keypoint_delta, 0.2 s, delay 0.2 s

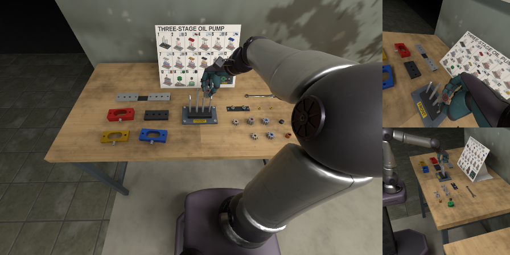R 68 427 480, -19 97 -12, -53 0 85, 21, tips 15 29 124, 21 64 125, 5 65 125, -12 59 122, -28 61 109. Camera 595, 0 82 57, 100 0 0

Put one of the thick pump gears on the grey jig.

R486514511492501514508501489t502519494i500490497m500492497r500500500l500500500
